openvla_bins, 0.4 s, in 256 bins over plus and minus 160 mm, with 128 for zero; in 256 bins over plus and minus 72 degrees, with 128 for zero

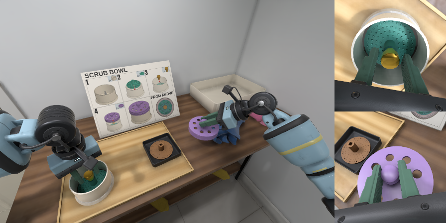R 145 40 567, -72 31 62, 39 -56 73, 24. L -246 196 444, 0 80 61, -73 41 -54, 36. Base. Camera 1303, 0 -80 -60

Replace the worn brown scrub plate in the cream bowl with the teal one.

128 128 128 128 128 128 2 128 128 128 128 60 76 84 128 128 128
